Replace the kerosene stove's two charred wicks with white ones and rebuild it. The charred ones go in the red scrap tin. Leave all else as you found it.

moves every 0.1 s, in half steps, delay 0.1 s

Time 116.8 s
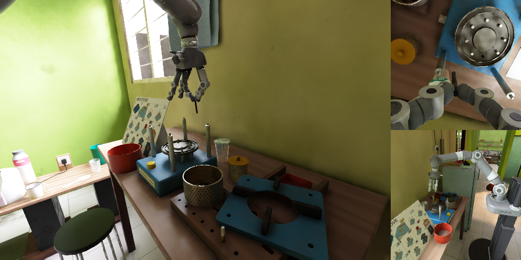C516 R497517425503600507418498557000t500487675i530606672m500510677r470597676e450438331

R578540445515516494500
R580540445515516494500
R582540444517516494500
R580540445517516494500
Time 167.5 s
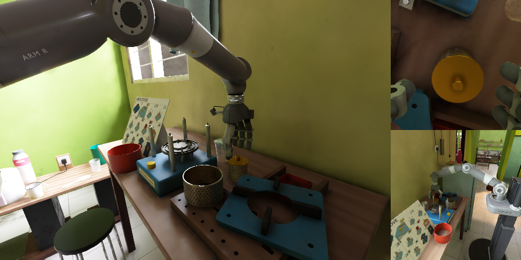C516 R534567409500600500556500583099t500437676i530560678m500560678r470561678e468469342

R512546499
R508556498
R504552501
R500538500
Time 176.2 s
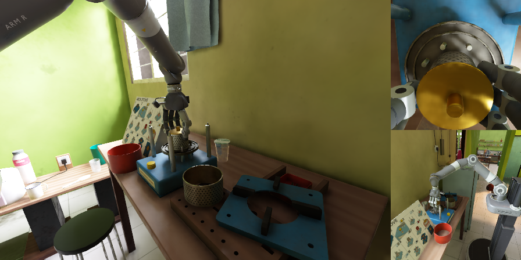C516 R477555431500600500439500579071t500449676i530533678m500544678r470531678e451447344

hold
Rt500507499i500496499m500496499r500496499
Rt500501500i500499500m500499500r500499500
Rt500499500i500502500m500502500r500502500
R500500500t500498500i500503500m500503500r500503500
Rt500497500i500504500m500504500r500504500
Rt500492500i500513500m500508500r500513500
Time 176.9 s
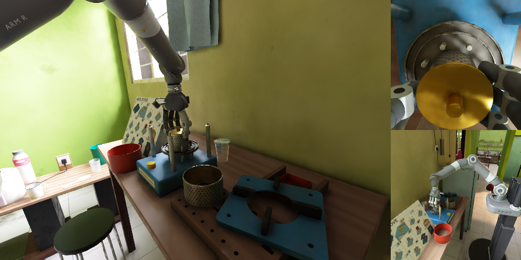C516 R477556431500600500439500579075t500447676i530535678m500545678r470533678e451447344

Rt500484500i500525500m500515500r500527500
Rt500487500i500522500m500512500r500524500
Rt500494500
Rt500501500
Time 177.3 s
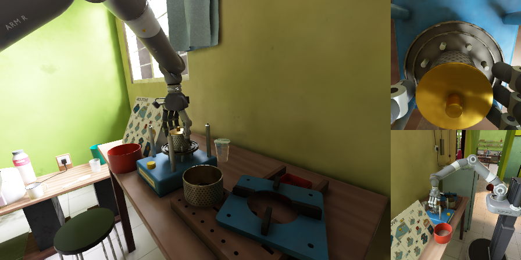C516 R477556431500600500439500579099t500435676i530555679m500558678r470554679e451447344

Rt500504500
Rt500503500
hold
hold
R500490500t500497500i500504500m500504500r500504500
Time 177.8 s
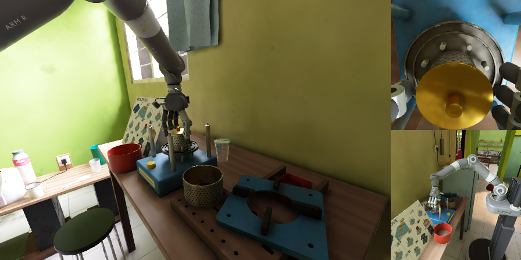C516 R477556431500600500439500579100t500437676i530560678m500560678r470560678e451447344

R500478500t500488500i500513500m500513500r500513500
R500458500t500481500i500518500m500521500r500517500
R500440498t500482500i500516500m500519500r500516500
R502422491t500487500i500512500r500512500
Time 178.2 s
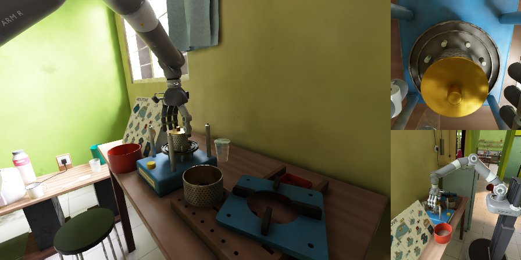C516 R477549432500600500439500579127t500425676i530574679m500575678r470573678e450445343

R508418480m500504500
R522444452
R535478422
R542498408e508472435
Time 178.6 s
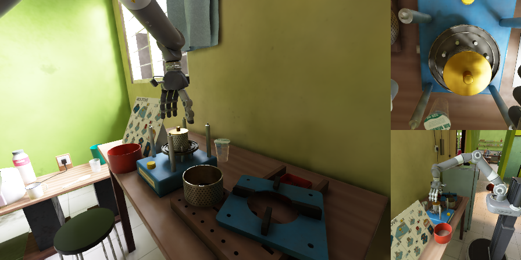C516 R480535424500600500439500579144t500416676i530583679m500583678r470583678e446438337

R544500406
R542500406
R541500409
R542500408
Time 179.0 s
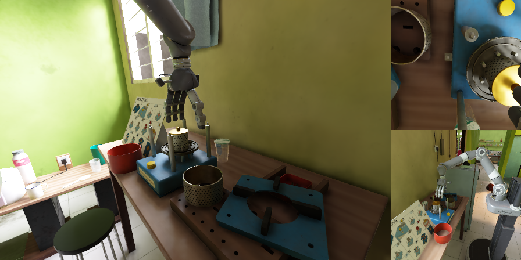C516 R490535403500600501439500579144t500415676i530583679m500583678r470583678e447431323

R542502408
R535516412
R526534418
R514560437
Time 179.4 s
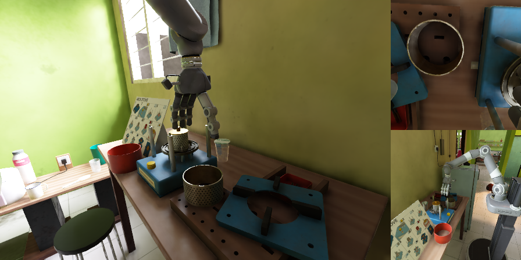C516 R498538383500600501439499579144t500415676i530583679m500583678r470583678e445427311

R502580456
R497578470e527518492
R497562476
R496544482
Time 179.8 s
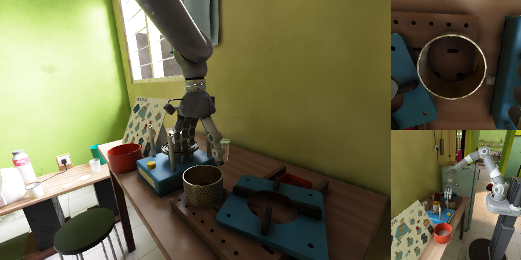C516 R499553374500600500439500579144t500415676i530583679m500583678r470583678e449429307

R498526490
R500512498
hold
hold
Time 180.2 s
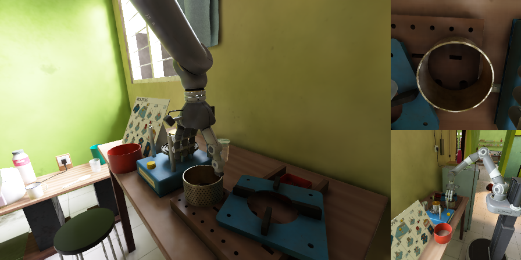C516 R498559372500600500439500579144t500415676i530583679m500583678r470583678e451431307

hold
R500506502
R503516503
R508532506
R510546508
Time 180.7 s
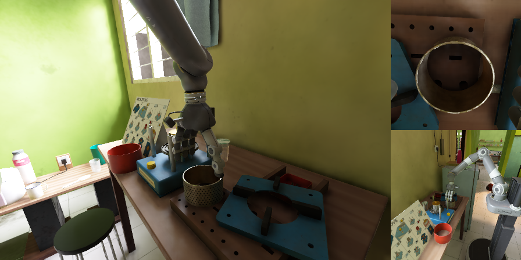C516 R499560372500600500439500580144t500415676i530583679m500583678r470583678e452432308

R505554505
R502550502
R500536498
R500522498
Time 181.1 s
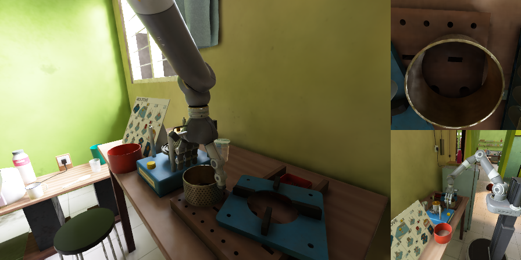C516 R500570373500600500439500579144t500415676i530583679m500583678r470583678e458438311

R498510500
hold
hold
Rt500504500i500497500m500496500r500496500
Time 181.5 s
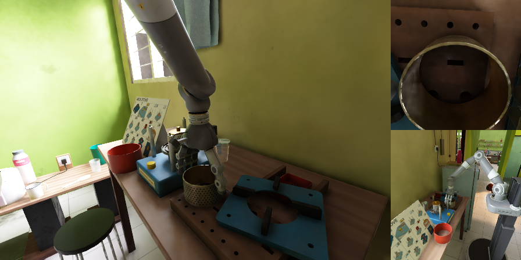C516 R500574373500600500439500579144t500415676i530583679m500583678r470583678e459439312

Rt500505500i500496500m500495500
Rr500496500
Rt500503500i500497500m500496500r500496500
Ri500497500m500496500r500496500
Rt500502500i500497500m500496500r500496500
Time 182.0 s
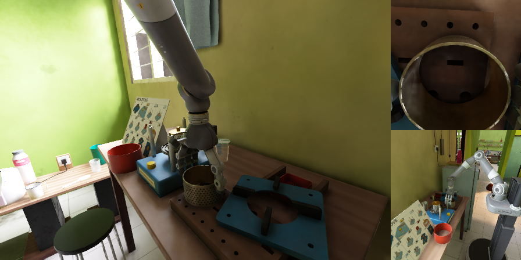C516 R500574373500600500439500579132t500420676i530578679m500576678r470576678e459439312

Rt500503500i500497500m500496500r500496500
Ri500497500m500496500r500496500
Rt500503500i500497500m500496500r500496500
Rt500503500m500495500r500496500
Rt500499500i500497500m500501500r500496500
Rr500496500
Ri500497500r500496500
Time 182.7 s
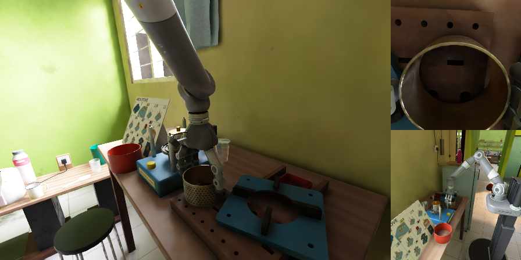C516 R500574373500600500439500579127t500422676i530572679m500573678r470568678e459439312

Ri500497500r500496500
Ri500497500r500496500
Ri500497500r500496500
Ri500497500r500495500
Ri500496500r500501500
Rr500501500
Ri500496500
Ri500496500
hold
